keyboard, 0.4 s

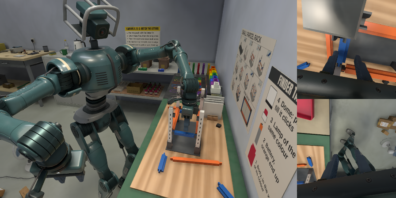R -229 407 325, -8 94 34, -99 -5 -10, 41. L 174 487 672, -1 100 -4, 33 4 94, 41. Base. Camera 645, -1 45 89, 100 3 0

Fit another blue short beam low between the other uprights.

L> d8 r43 w42 e14
